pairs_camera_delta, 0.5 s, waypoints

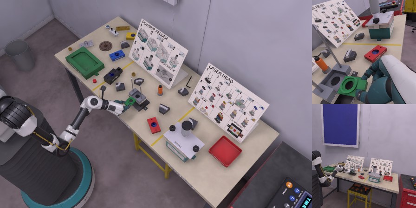R -181 1 1700, 49 -16 86, 78 52 -34, 10, tips 15 30 124, 15 65 125, 7 45 64, -10 43 57, -21 41 52. Base. Camera 1503, 0 -55 -84

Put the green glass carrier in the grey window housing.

position x=+5 y=-6 z=+3 rotation rx=+0.0 ry=+1.8 rz=+2.2 grip=-10 thumb thumb_x=+1 thumb_y=+6 thumb_z=-1 index index_x=+1 index_y=-7 index_z=-1 middle middle_x=+0 middle_y=+0 middle_z=+0 ring ring_x=+0 ring_y=+0 ring_z=+0 little little_x=+0 little_y=+1 little_z=+0 | base forward=+0 left=+0 turn_left=+0.0
